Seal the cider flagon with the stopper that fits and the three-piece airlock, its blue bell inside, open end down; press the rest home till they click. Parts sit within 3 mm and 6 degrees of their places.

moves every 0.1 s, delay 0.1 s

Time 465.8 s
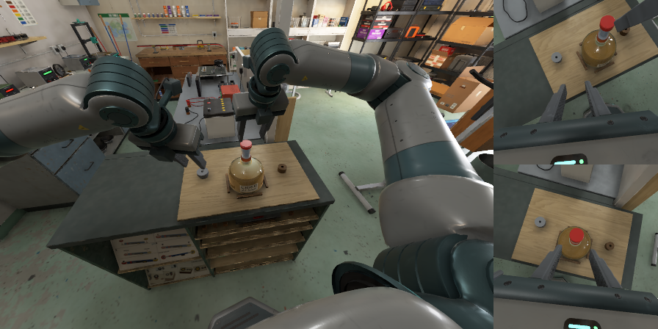C543 R499577366488590541596500527063e587535356 L458582339507590543599500484042e373543298

hold
hold
hold
hold
hold
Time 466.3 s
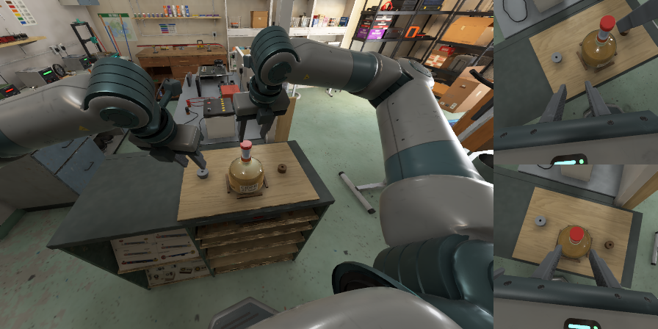C543 R499577365488591540596500527063e587534356 L458582338507590543599500484042e373543298

hold
hold
hold
hold
hold
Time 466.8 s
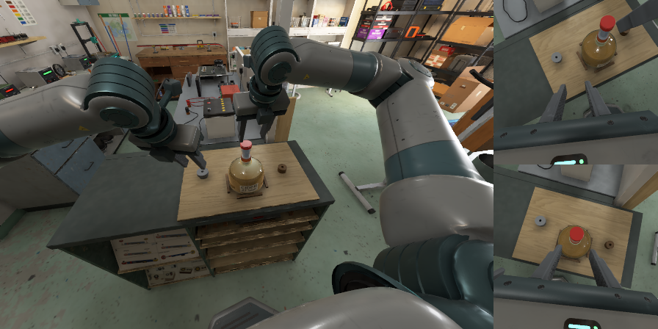C543 R499577365488591540596500527063e587534356 L458582338507590543599500484042e373543298

done
